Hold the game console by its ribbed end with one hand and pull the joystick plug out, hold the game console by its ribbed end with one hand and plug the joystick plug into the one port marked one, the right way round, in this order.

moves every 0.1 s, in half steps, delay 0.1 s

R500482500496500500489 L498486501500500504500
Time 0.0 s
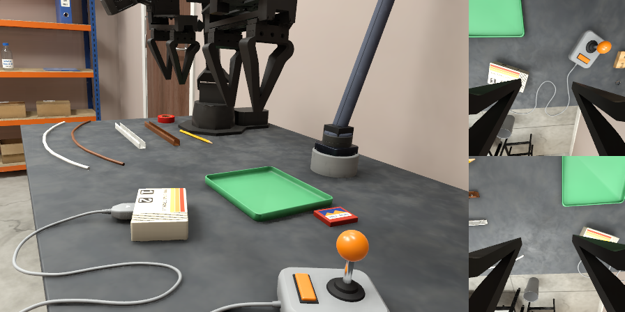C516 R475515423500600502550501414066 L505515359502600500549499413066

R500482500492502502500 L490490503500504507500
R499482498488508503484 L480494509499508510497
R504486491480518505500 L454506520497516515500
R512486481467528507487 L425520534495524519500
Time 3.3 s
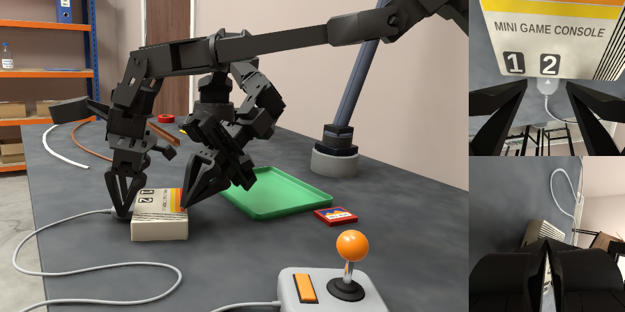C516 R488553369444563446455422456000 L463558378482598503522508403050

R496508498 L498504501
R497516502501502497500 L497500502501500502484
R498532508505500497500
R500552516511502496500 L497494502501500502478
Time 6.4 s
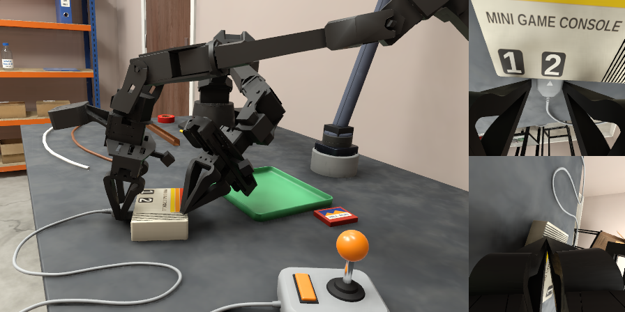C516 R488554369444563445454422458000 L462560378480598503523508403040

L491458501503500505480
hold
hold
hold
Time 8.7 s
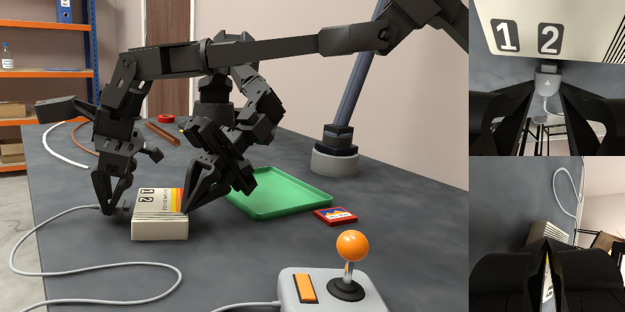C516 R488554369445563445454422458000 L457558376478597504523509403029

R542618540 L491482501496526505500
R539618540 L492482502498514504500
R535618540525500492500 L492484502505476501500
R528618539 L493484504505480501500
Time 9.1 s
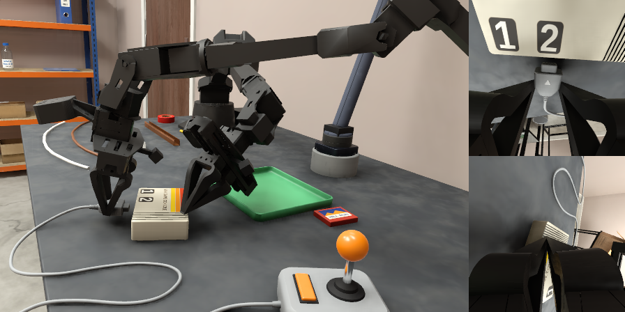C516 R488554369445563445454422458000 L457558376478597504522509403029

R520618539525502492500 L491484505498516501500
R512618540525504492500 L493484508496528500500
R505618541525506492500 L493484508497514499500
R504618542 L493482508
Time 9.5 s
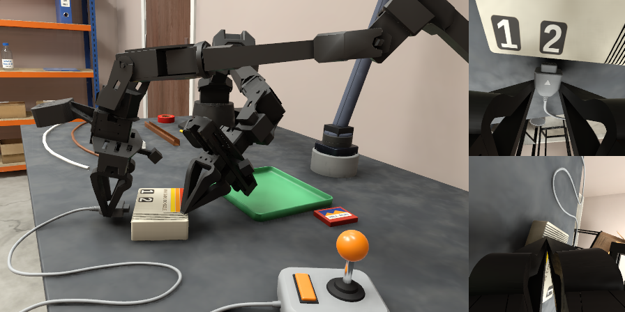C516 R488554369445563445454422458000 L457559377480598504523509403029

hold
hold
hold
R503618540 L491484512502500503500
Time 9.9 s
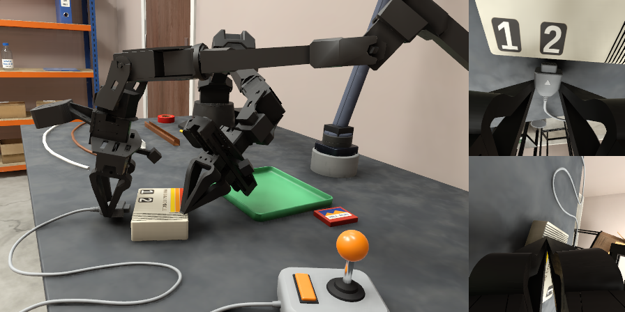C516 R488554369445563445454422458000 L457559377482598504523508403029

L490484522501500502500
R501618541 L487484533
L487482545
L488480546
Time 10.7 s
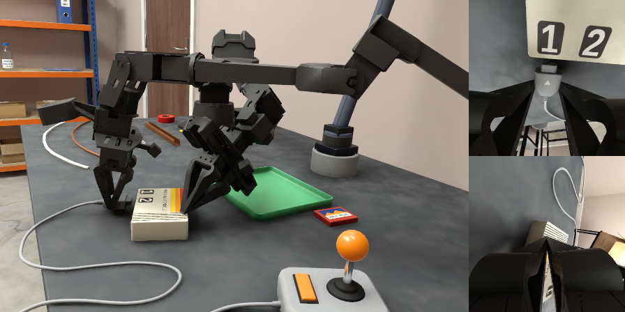C516 R488554369445563445454422458000 L456559385483599504524508403029

L498458504
hold
L491440505
hold
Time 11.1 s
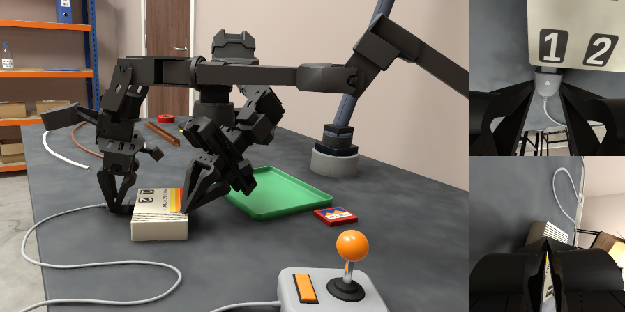C516 R488554369445563445454422458000 L457561385484599503524507403029

hold
L492440507504502514500
L493436508503502517500
L493434508
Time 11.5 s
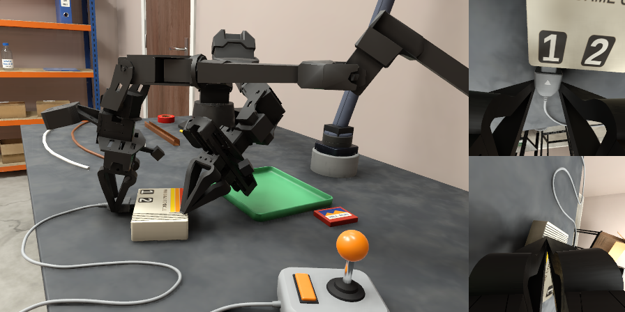C516 R488554369445563445454422458000 L458561385484599503524507403029

L496438509
hold
L495446507
R496618541 L494448510503496510500
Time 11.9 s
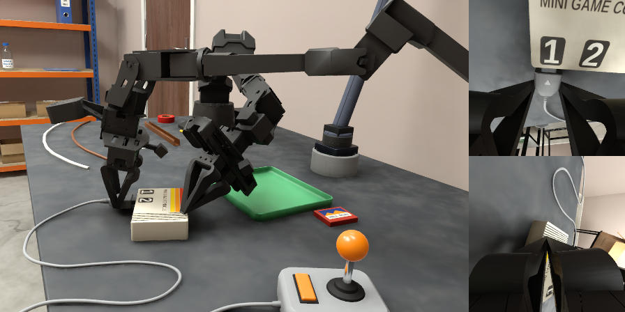C516 R488554369445563445454422458000 L458559385482598504523508403029

R494618541526508494500 L496448514505494509500
R491618540 L499450514503504510500
L500452516501516509500
R488618539 L500454516501514509500
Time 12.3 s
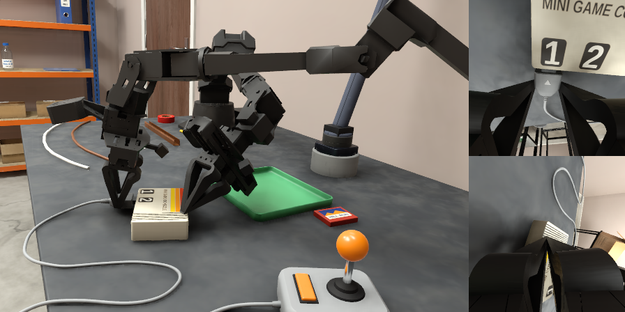C516 R488554369445563445454422457000 L458559385481598504524508403029

L500456516502506508500
L500456516504500507500
hold
hold
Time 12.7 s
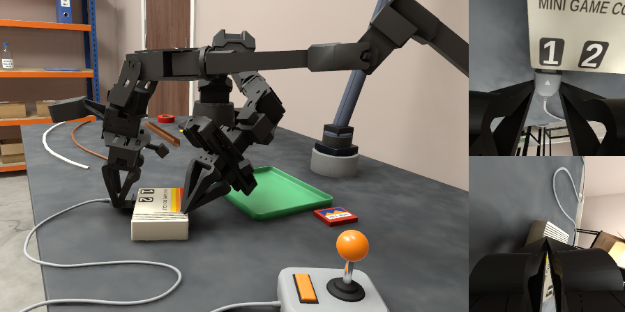C516 R488554369445563445454422457000 L458559385481598504522508403029

L500460516501508506500
L502464515500510504500
L500464516503502505500
L500466516505492504500
L502466515503498505500
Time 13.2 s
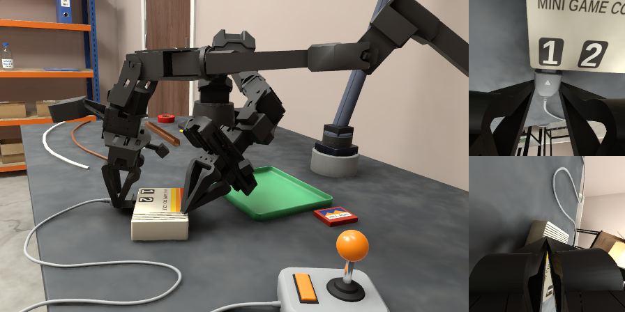C516 R488554369445563445454422457000 L458559385481598504522508403029

L502466515500508504500
L500468516501504506500
L500468516503494505500
L500468516503496505500
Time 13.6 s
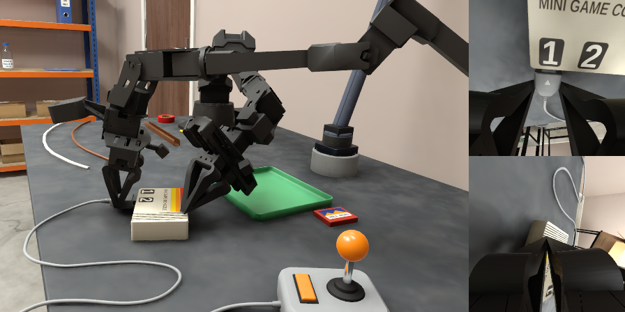C516 R488554369445563445454422457000 L459559385481598504523508403029

L500468516503504505500
hold
hold
hold
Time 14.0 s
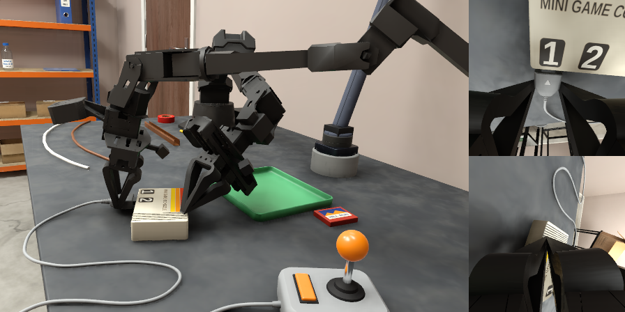C516 R488554369445563446454422457000 L459559385481598504524508403029

L502468515500510504500
L502468515500514504500
L505470516500506504500
L505470516502496503500
L505470516502502503500
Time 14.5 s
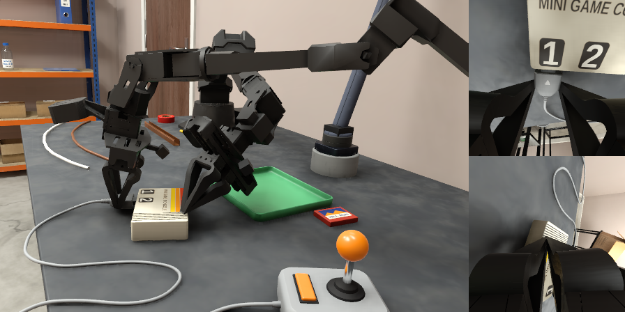C516 R488554369445563446454422457000 L459560385481598504523508403029

L503468517500514504500
L503468517500514504500
L502468515502504503500
hold
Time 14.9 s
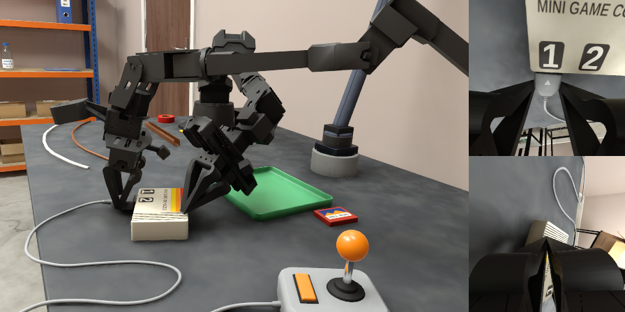C516 R488554369445563446454422457000 L459560386481598504520507402029

hold
hold
R484618540 L504468511499514503500
R478618541526510494500 L508468507497520502500
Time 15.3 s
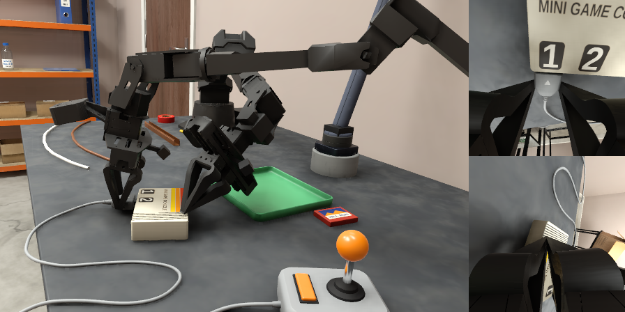C516 R488554369444563446454422457000 L459560385481598504522508403029

R471618542 L511470503500502500500
R467618542526512494500 L512472497502480499500
R464618542 L511474491499496498500
R462618543 L508474491494524501500
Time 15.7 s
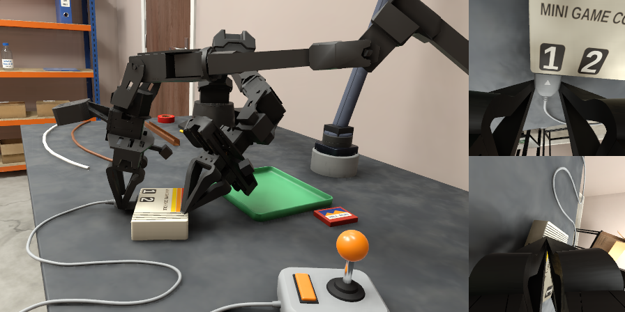C516 R488554369445563446454422457000 L460560386482598503525508403029

L507476489496512500500
R460618542 L508478482502482499500
R458620543 L504480475497496499500
L504480475493528500500
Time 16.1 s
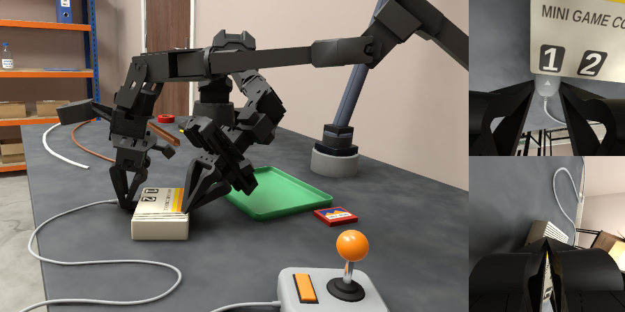C516 R488554369445563446453422458000 L461560386482598503524507403029

R455620542 L504480475496512500500
L504480472502478499500
L503480470499490498500
L504480475493524500500
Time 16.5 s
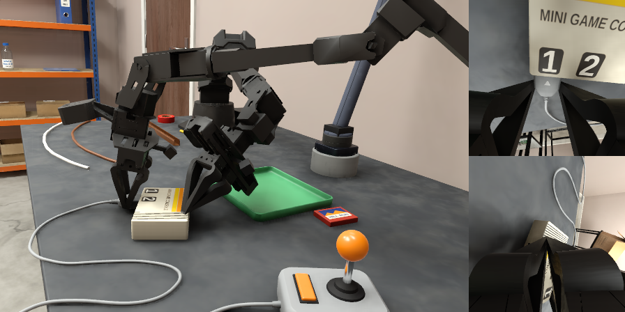C516 R488554369445563446453422458000 L462560387482598503523507403029

L504480475496508500500
L503480473502476499500
L502480471497490499500
L501480474493524500500
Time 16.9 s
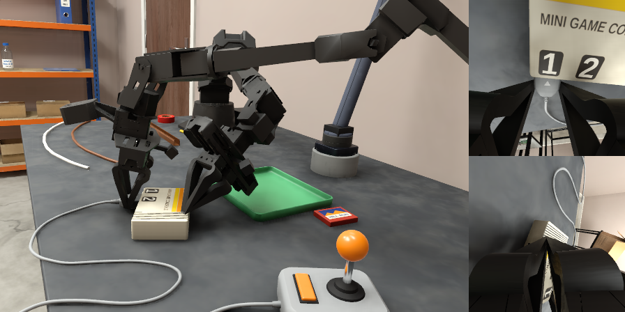C516 R488554369445563445453422458000 L462560387482598503522507403029

L501480474496506500500
L500480472502474499500
L499480470500480500500
R458620543 L498480473496506500500
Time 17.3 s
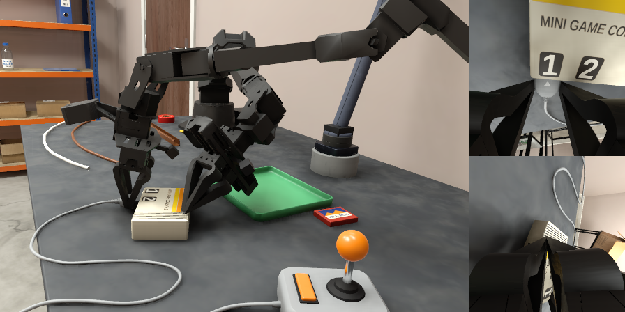C516 R488554369445563445453422458000 L462560387482598503522507403029

R471618542 L493476481498514504500
R485618541526508494500 L487472486500508507500
R500618539526506494500 L481468488502500508500
R510618538525504492500 L477466488504496511500
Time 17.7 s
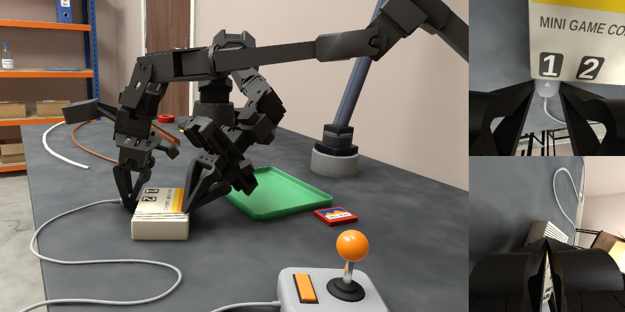C516 R488554369445563445454422458000 L462560387482598503518506402029

R513618539 L477464488
R513618539525502492500
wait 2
R506618538525504492500 L486466496503498510500
R502618538 L492468502501500506529
R499618538 L495468503
R499618538525506492500
hold
